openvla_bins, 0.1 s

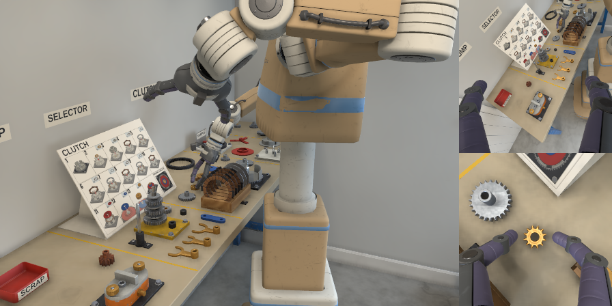R -130 112 1602, -44 89 11, -37 -30 88, 46, tips 0 -32 146, 0 30 147. L -77 -85 771, -31 25 92, 94 25 24, 126, tips 0 75 146, 0 -74 147. Base. Camera 1511, 0 -95 -32

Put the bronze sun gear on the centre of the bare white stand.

128 130 129 128 128 128 93 128 128 128 128 128 128 128 128 128 128 128 128 255 128 128 128 128 128 128 128 128 128
